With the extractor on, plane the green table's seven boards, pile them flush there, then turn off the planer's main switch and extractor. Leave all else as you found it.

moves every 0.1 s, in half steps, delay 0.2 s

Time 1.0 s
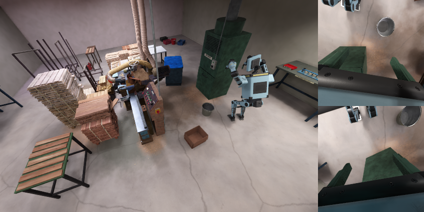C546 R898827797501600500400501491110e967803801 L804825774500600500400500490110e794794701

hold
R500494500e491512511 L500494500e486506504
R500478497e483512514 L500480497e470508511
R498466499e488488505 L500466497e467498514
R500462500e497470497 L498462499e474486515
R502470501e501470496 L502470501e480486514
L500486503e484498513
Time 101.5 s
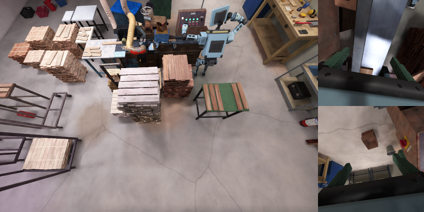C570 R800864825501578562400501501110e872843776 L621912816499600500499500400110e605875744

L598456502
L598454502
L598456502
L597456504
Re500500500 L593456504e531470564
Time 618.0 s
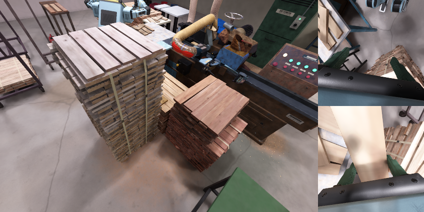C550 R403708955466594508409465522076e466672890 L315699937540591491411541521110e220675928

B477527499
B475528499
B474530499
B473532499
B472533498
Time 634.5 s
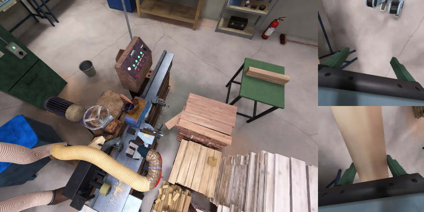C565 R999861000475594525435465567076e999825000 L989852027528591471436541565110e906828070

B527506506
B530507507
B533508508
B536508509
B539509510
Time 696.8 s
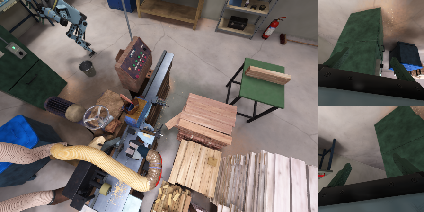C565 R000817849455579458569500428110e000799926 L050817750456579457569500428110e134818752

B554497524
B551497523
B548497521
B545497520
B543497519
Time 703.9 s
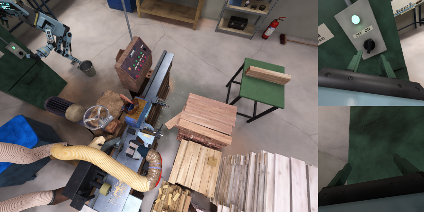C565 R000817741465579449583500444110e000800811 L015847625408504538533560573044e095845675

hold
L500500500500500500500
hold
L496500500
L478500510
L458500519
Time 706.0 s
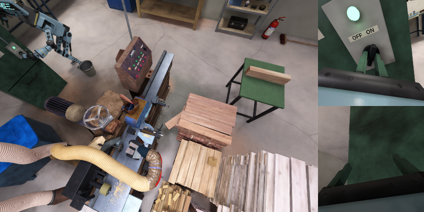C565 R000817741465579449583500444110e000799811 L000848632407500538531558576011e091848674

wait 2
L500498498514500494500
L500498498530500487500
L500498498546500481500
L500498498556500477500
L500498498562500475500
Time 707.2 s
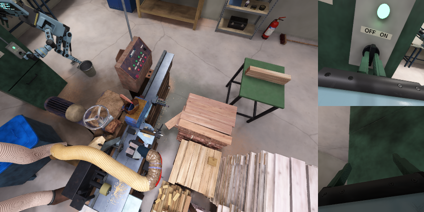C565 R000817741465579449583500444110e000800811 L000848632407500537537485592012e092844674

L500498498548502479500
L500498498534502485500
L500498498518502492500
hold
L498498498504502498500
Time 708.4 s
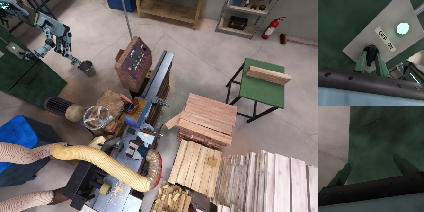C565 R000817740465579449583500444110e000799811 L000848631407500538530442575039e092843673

hold
L502500500
L522500492
L548500481
L572500471
L585500469
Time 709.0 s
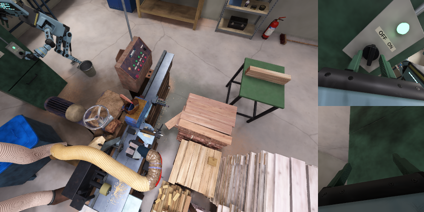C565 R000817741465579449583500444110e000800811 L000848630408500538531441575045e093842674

L592494478
L596488490500500500540e538482515
L594484506500500500540
L586480517500500500540
L568484519500500500540
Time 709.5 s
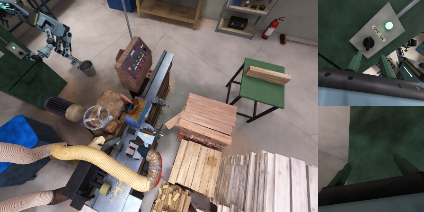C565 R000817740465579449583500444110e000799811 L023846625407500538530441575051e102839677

L550488513500500500537
L526494508
hold
hold
hold
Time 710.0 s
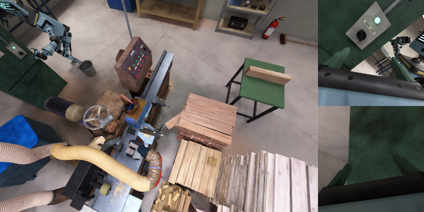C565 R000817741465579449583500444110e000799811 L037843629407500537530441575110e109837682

hold
hold
hold
hold
hold
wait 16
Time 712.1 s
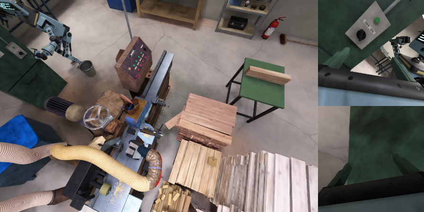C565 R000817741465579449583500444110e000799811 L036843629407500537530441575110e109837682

hold
hold
hold
hold
hold
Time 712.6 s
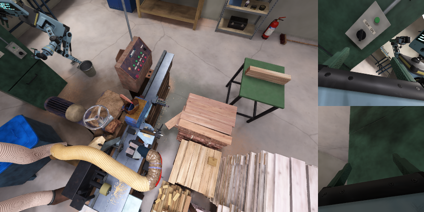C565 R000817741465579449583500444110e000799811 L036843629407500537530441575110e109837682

hold
hold
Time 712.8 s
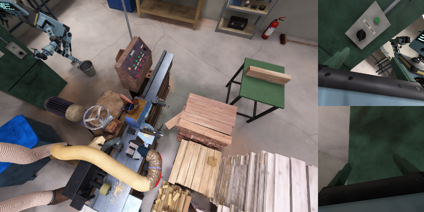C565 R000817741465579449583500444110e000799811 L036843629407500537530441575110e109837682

hold
hold
hold
hold
hold
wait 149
done
